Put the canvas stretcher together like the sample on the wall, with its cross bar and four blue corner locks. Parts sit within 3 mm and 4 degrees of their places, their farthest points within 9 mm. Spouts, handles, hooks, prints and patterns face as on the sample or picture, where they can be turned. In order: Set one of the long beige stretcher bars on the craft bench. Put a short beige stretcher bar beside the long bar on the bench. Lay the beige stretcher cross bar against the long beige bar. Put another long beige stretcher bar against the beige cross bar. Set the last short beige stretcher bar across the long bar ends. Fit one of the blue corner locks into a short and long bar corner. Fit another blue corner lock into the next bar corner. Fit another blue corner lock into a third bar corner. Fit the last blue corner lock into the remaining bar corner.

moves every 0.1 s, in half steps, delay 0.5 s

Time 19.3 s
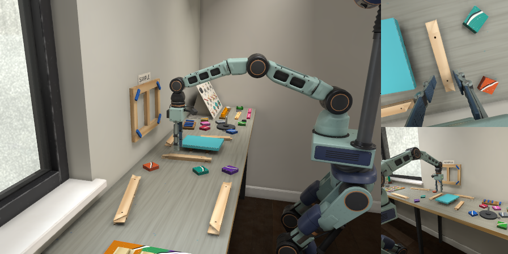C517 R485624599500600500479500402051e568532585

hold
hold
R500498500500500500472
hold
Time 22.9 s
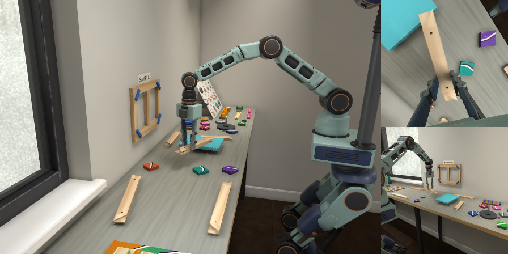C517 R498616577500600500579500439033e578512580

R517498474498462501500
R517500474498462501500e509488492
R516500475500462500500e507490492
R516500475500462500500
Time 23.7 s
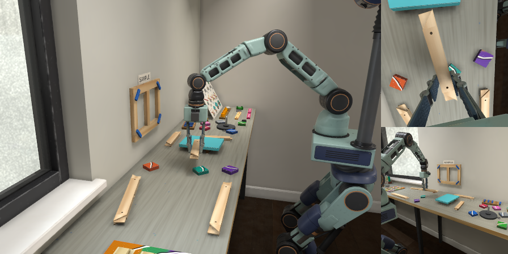C517 R505616566500600500600500493033e582507580

R517498474500462500500
R517498474500462500500
R515500473500462500500
R516500475500462500500
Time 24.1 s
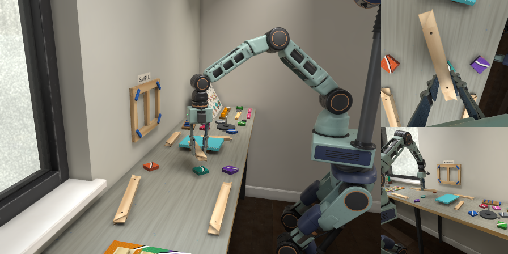C517 R508616561500600500598500522033e584506579

R517500474500462500500
R516498475500462500500
R516500475500462500500
R516500475498462501500
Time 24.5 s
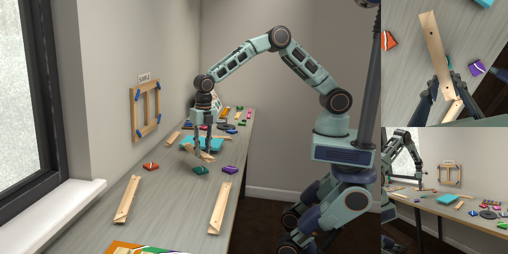C517 R512616555500600500587500549033e585504579

R516500475498462501500
R518500476500462500500
R516502475500462500500
R516508475500464500500
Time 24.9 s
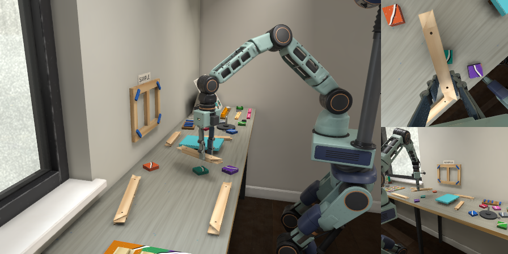C517 R515616550500600500570500572033e586503579

R512538481500472500500
R508560486500482500500
R504546495500492500500
R502516499
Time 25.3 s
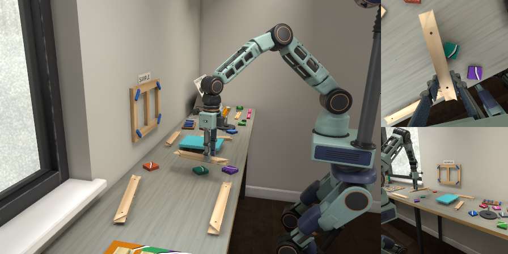C517 R519616544500600500543500590033e586503579

hold
hold
R500512500
R500524500
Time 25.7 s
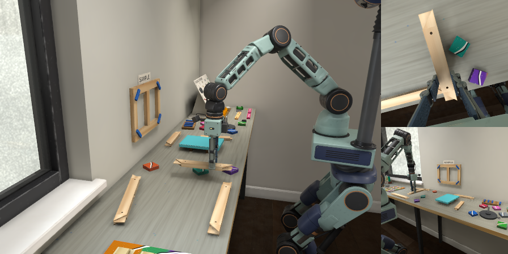C517 R521623540500600500526500596033e583506579

R500520500
hold
hold
R503506501500498500500
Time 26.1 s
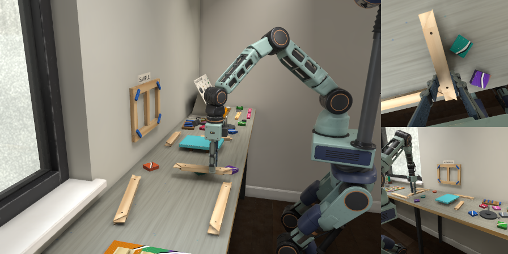C517 R522625540500600500525500597033e583506578

R504514502
R503524501
R500526500
R500524500
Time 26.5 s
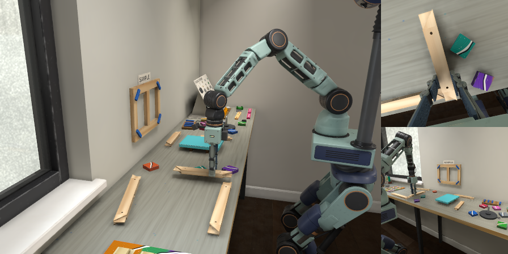C517 R521629540500600500525500597033e581508578

R500518500
R500510500
hold
hold
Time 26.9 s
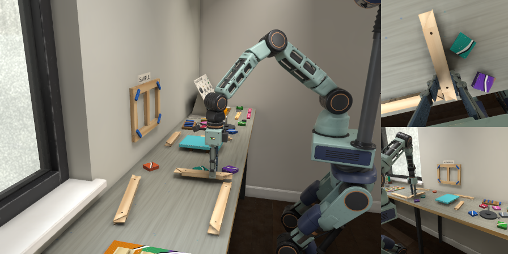C517 R522632540500600500525500597033e580509578

R501502497
R500502496
R499500491
R499500489
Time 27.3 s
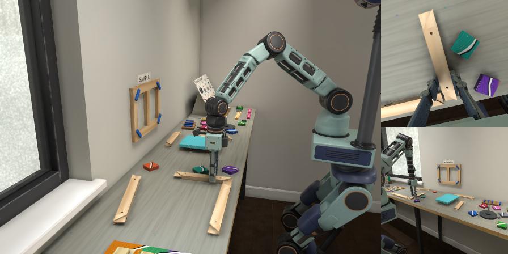C517 R522635540499600501525500597033e579511577

R499500489
R499502489499500498518
hold
hold
hold
